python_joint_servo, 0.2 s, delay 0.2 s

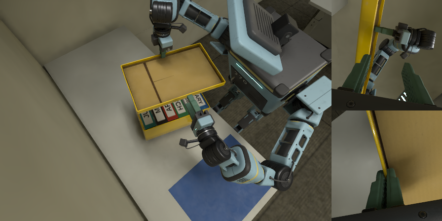R joints 145 50 -87 97 113 -113 -117, 457 -287 388, 0 0 -100, 19 98 0, 3. L joints 97 27 -48 88 -42 59 -143, 517 1 424, -19 -98 0, 0 0 100, 49. Torso joints 416. Base. Camera 785 238 1022, -26 -38 -89, -84 54 1
right.servo_j([2.539, 0.881, -1.518, 1.698, 1.980, -1.968, -2.038])
right.gripper.move(0.003)
left.servo_j([1.700, 0.478, -0.830, 1.529, -0.735, 1.030, -2.489])
left.gripper.move(0.049)
torso.move(0.416)
base.move(0.000, 0.000, 0.000)

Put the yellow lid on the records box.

right.servo_j([2.539, 0.882, -1.517, 1.698, 1.982, -1.967, -2.037])
right.gripper.move(0.000)
left.servo_j([1.632, 0.444, -0.855, 1.556, -0.779, 0.982, -2.529])
